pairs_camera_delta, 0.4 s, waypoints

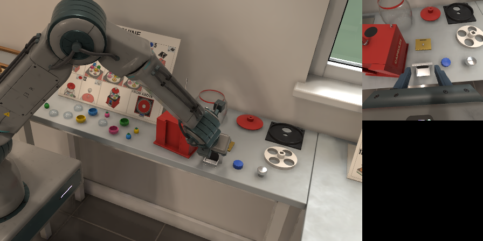R 92 82 1057, 20 31 93, 92 27 -28, 58. Base. Camera 718, 7 -83 -56

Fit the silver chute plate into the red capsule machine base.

position x=-5 y=+42 z=+28 rotation rx=-0.5 ry=+0.0 rz=-0.1 | base forward=+0 left=+0 turn_left=+0.0
